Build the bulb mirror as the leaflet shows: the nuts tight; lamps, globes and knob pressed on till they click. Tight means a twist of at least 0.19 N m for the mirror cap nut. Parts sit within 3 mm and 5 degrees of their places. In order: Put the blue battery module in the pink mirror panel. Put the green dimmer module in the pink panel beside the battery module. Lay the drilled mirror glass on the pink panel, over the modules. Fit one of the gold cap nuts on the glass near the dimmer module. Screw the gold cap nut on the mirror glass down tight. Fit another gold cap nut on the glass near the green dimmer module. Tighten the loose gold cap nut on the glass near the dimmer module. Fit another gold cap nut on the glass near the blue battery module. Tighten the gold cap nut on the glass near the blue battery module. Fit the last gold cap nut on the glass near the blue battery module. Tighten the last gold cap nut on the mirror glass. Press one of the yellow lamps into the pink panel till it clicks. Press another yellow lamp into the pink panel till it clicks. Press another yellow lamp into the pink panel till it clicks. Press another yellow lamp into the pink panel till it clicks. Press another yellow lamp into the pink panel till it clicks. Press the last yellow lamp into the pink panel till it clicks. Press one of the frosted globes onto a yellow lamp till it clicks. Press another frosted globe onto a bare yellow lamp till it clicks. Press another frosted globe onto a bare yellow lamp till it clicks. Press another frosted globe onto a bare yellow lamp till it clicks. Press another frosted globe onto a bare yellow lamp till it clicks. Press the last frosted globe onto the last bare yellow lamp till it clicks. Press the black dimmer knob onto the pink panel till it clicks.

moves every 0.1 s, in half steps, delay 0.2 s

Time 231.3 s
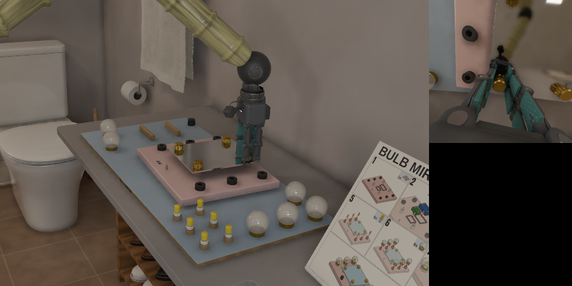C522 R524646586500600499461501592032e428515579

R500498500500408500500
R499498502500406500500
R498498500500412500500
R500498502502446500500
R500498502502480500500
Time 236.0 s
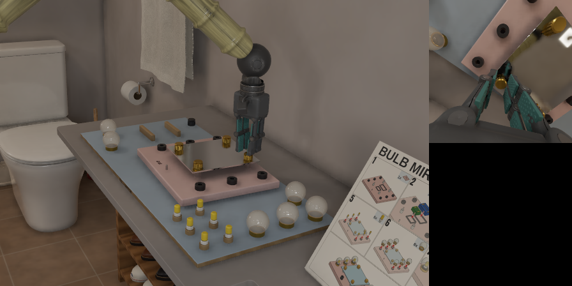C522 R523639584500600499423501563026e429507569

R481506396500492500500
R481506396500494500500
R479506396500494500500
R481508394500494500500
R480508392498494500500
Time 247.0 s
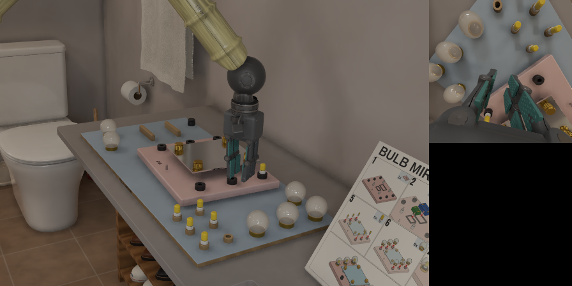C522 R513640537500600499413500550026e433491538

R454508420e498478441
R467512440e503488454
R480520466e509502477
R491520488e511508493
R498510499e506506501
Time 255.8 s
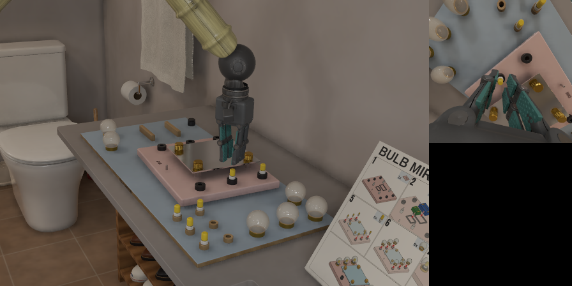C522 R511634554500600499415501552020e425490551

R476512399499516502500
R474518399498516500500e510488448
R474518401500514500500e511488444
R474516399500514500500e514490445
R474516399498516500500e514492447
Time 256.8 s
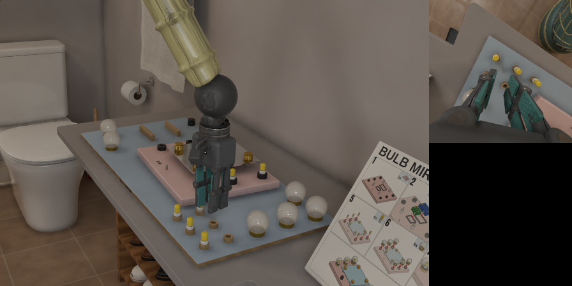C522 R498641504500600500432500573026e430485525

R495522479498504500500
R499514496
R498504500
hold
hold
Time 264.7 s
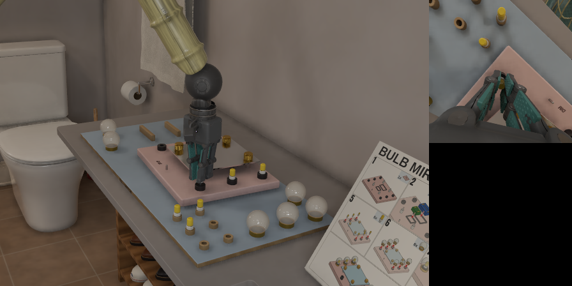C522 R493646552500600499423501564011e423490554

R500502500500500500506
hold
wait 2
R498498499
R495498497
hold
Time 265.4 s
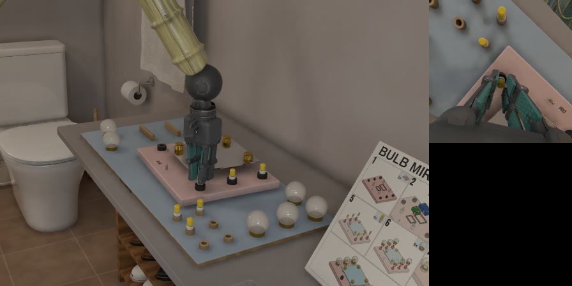C522 R493647552500600499423501564018e423490554

R498500499
R500500500500500500482
hold
hold
hold
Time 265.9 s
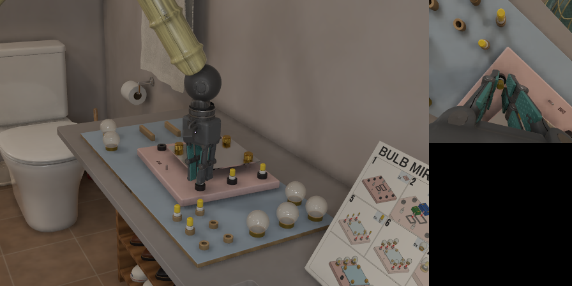C522 R492647552500600499423501564009e423490554

hold
hold
hold
hold
R500500500
hold
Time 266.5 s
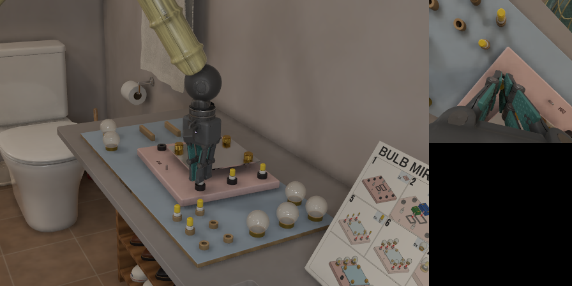C522 R492647552500600499423501564007e423490554

hold
R500510500
R500518500
R500528500
R500534500
R500536500
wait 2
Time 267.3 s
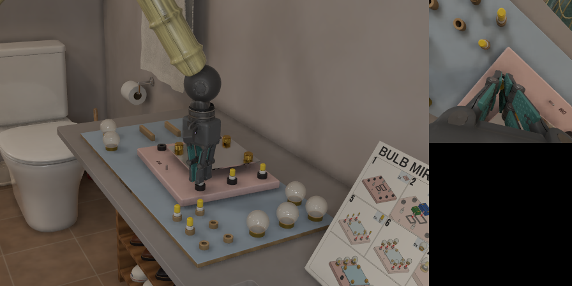C522 R492647551501600499423501564007e424490554

R500516500
R500498500
R500494500
hold
R500494500
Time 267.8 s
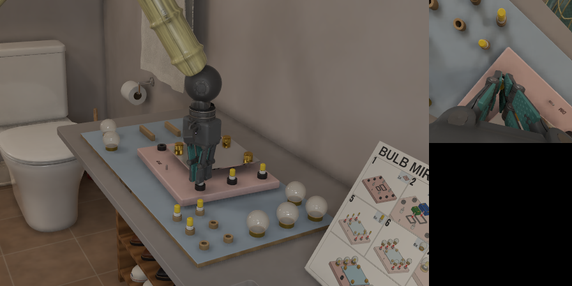C522 R492647551500600499423501564007e423490554

hold
R500494500498500500513
hold
hold
hold
R500498500
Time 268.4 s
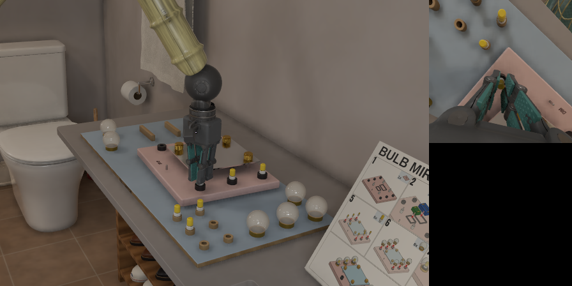C522 R492646551500600499423501564021e423490554

R500482500
R497462497500500500506e480478484
R496452482e476470475
R496452464e478470470
R494472440e493474461
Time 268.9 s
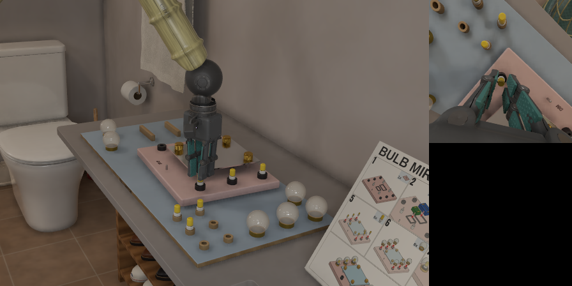C522 R492641551500600499423501564025e419486552

R491494420e510482448
R490508408e521490440
R489516402e524494437
R489516404e526496436
R490516406500500500500e526498436
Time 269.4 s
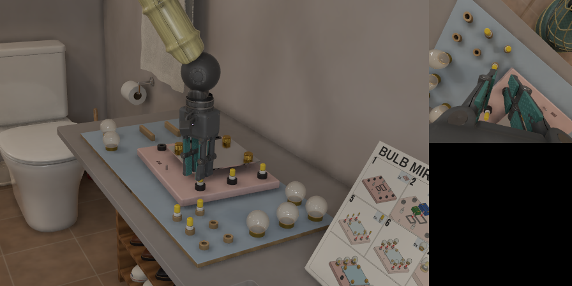C522 R490637531500600499423501564026e421481537

R491518420
R493520436
R495522462
R498522484
R499516496
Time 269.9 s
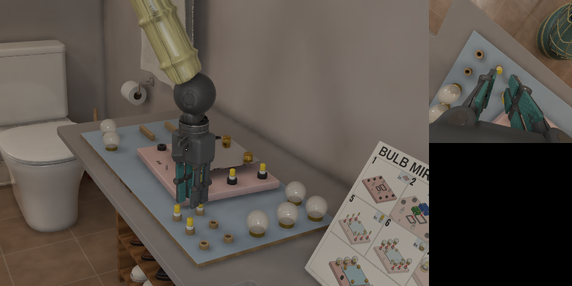C522 R488642510500600500423500564026e428482523

hold
hold
hold
hold
R499500502
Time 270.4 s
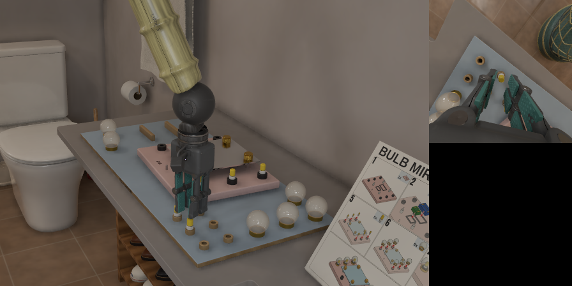C522 R488645509500600499423500564026e429483523

hold
hold
hold
R500520502
R499538502
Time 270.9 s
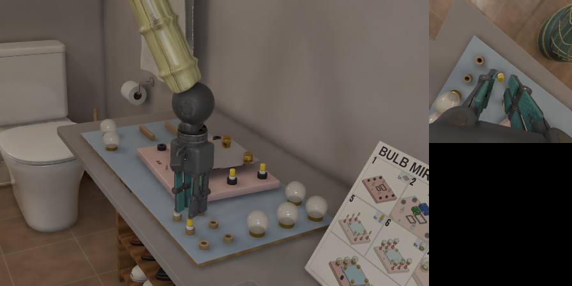C522 R488645509500600499423501564026e429483523

R499544502
R499534502
R499518502
hold
R500500500
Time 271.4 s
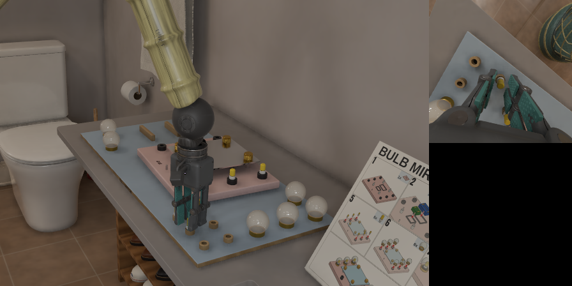C522 R488654510500600499423500564026e435488523

R500500500500500500474
hold
hold
R498498500
R498496500
R499476502
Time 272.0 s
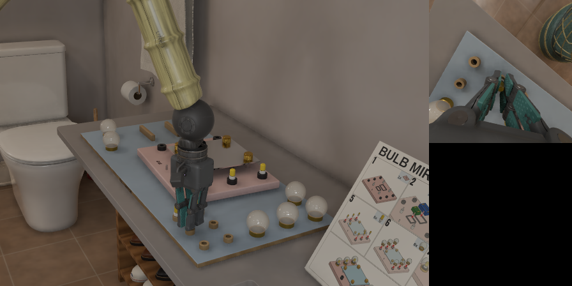C522 R488654510500600499423501564009e436488523

R498454507500498500500
R494436520500492500500e451462510
R490432535500486500500
R483448559500478500500
R478470581500470500500
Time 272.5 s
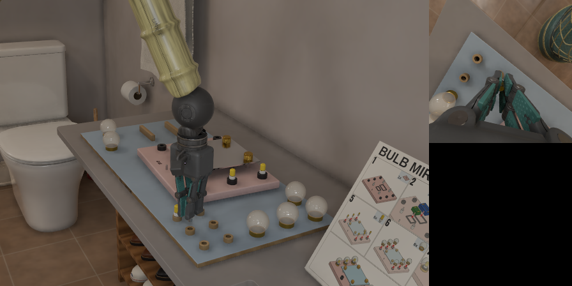C522 R487644512500600499421501561007e426481525

R477488592500464502500
R477496594500462502500
R479498593500462500500
R478498596502462500500e484498528
R476498598502462501500e485498524
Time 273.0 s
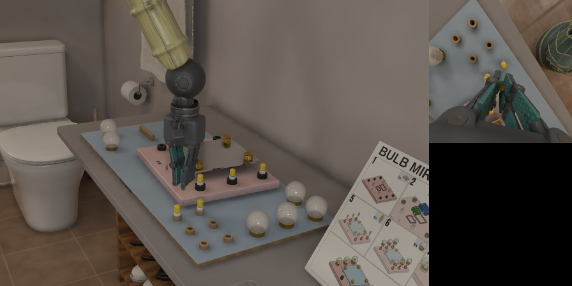C522 R482638534500600498406500535007e417478537

R476500598502464501500e486502528
R476500596500464500500e485502532
R476498596500464500500e485502530
R476496596502462500500e487504530
R478498596502462501500e489506529
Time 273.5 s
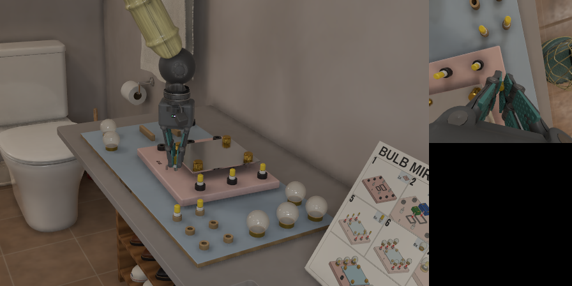C522 R476638558500600498400500504007e413478544

R478498596502462501500e489508531
R478500596502462500500e491510531
R476498596500462500500e491510531
R475498594500464500500
R477498594502464500500
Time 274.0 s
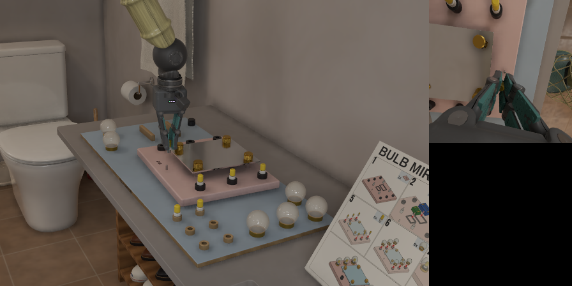C522 R469638586500600499406500466007e409481556

R479500591502466501500
R482508578500470502500
R485518559500476500500
R491524533502486500500
R495526514
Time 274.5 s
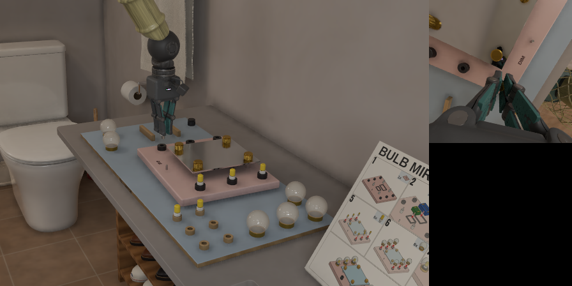C522 R464638608500600498420499441007e407485563

R500518502
R500508500500500500500
hold
hold
hold
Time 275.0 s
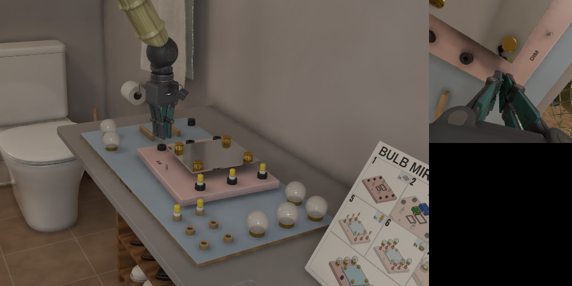C522 R463644612500600499424499436007e409488567

hold
R501498498
hold
hold
hold
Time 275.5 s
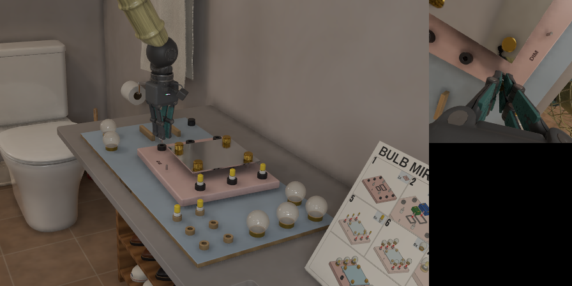C522 R463643612500600499424499435007e409488567

R498504500
R500510500
R500516500
R500520502
R499522502
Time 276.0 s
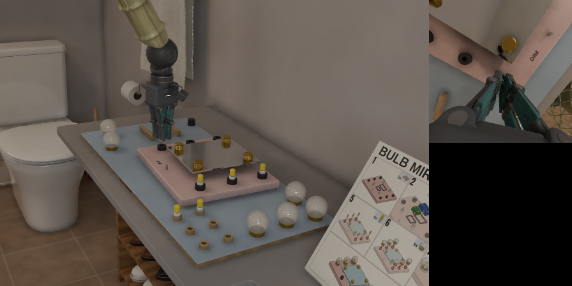C522 R463645612500600499424499436007e410489567

R500524500
R500524500
R500526500
R500528500
R500524500
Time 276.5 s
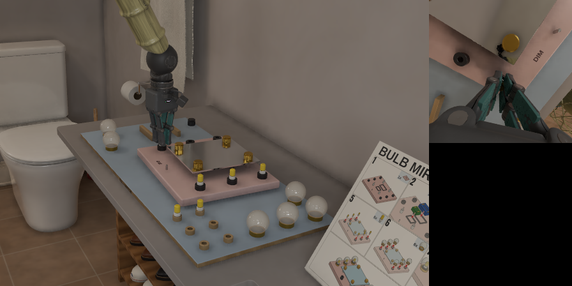C522 R463648612500600499424500436007e412491569

R500510500e505504497
R500496500
R500494500
hold
R500492500
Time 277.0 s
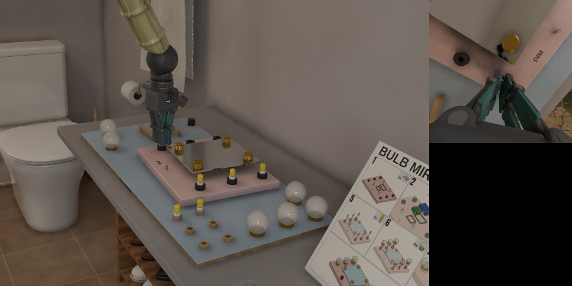C522 R463648612500600499424499435007e412491568

hold
R500492500500500500513
hold
hold
hold
R498498500
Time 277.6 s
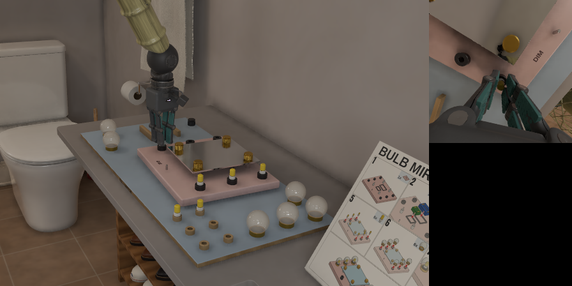C522 R463647612500600500424499435021e412490567

R500480500
R499460496500500498506
R502450483
R506456464
R514474437
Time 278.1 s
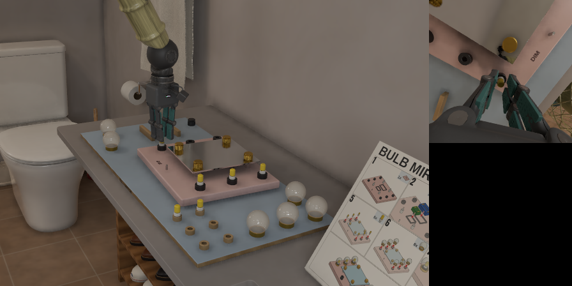C522 R463642612500600499424500435026e408486564

R516496414
R518504403
R519506397
R519506399e530488435
R519506399
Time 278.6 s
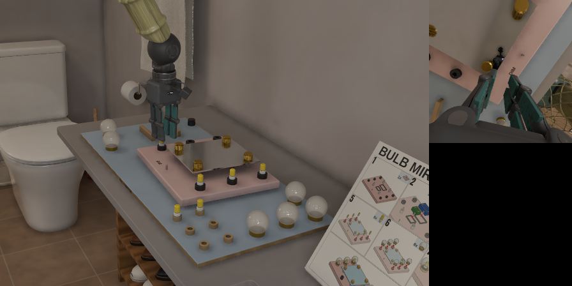C522 R467638591500600500424500435026e412480550

R521508396
R519506397
R519506397
R519506399
R519506399
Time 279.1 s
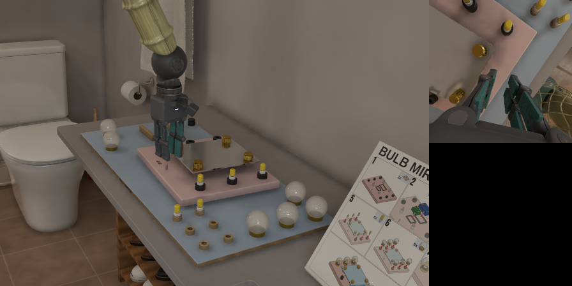C522 R472640567500600500424500435026e418478535

R519506399498500500500e521498431
R517506399
R518506403
R517506416
R514508431
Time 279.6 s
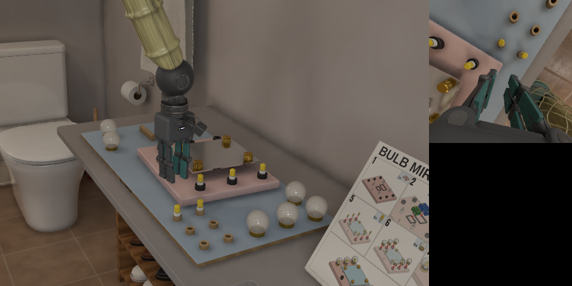C522 R477641539500600500424499435026e424478517

R508514457
R503518479
R501514494
R500504500
hold
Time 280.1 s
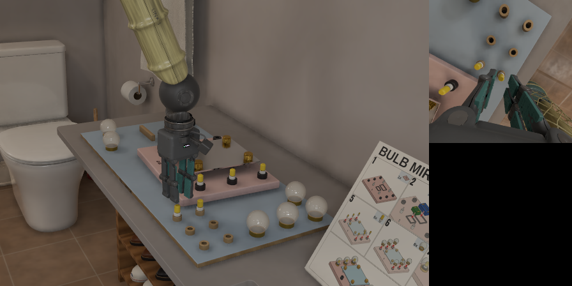C522 R480645523499600499424499435026e428480507

hold
hold
hold
hold
hold
hold
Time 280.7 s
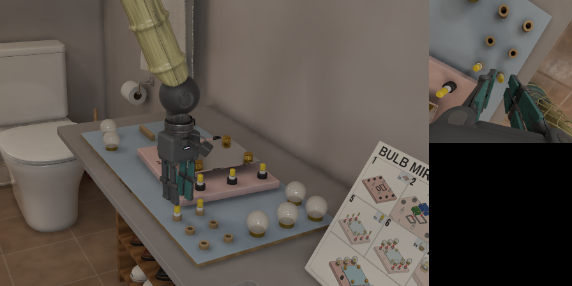C522 R480645523500600499424499435026e428480508

R499520502
R499538502
R500542500
R500534500
R498518500
R498506500
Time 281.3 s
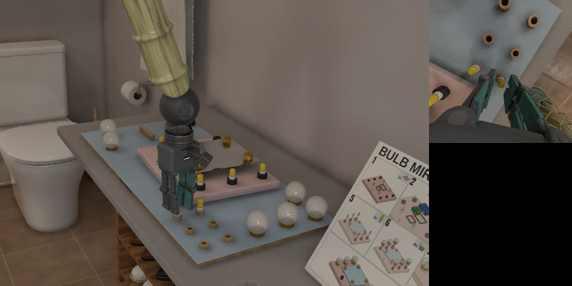C522 R480653523499600499424499435026e433484510

R498500500
R498500500500500500474
hold
hold
hold
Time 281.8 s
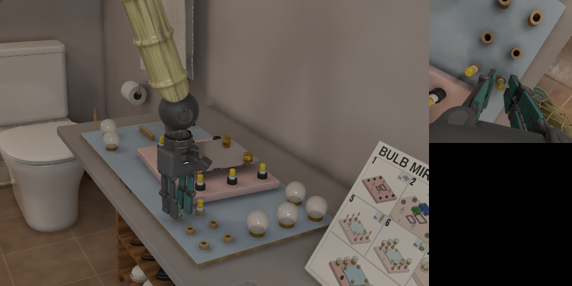C522 R479654523500600499424499435012e435486510

R500496500
R500476500
R499452502
R499430513e450458481
R500418527e444456489
